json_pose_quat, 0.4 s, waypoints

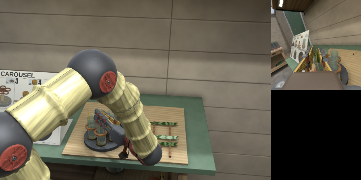R 479 -222 1025, 92 38 0, 37 -90 -23, 20. Camera -454 -66 1665, 83 -26 -49, -29 -96 1
{"arm": {"position": [0.479, -0.222, 1.025], "rotation": [0.217, -0.706, -0.055, -0.672], "gripper": 0.020}}

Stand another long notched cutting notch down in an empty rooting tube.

{"arm": {"position": [0.463, -0.229, 1.025], "rotation": [0.218, -0.707, -0.055, -0.671], "gripper": 0.021}}
